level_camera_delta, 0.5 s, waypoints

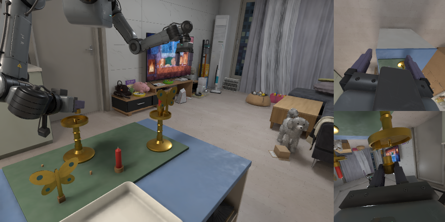R -316 227 651, 11 32 94, -99 0 11, 29. L 107 124 1195, -2 98 -17, 64 -12 -76, 94. Base. Camera 456, 2 34 94, 100 -5 0

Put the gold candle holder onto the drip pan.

R487511498507500499471 L500500500 B500500500
